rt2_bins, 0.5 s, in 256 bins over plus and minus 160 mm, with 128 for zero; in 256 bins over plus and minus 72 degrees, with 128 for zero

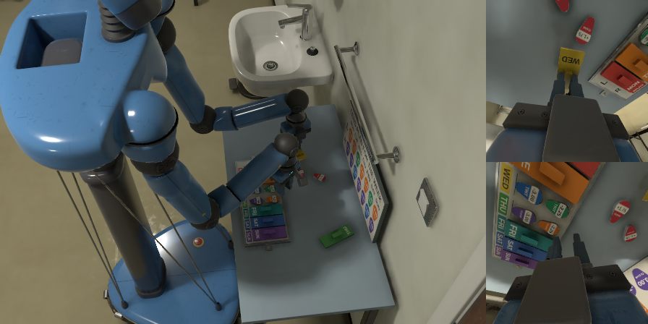R 424 -2 59, 0 0 -100, 77 64 0, 26. L 488 171 66, 1 0 -100, -94 -33 -1, 13. Base. Camera 243 -974 1440, 3 62 -78, 99 -10 -4

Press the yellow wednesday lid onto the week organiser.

0 174 74 129 128 128 51 185 77 76 127 128 128 35 234 128 128 128
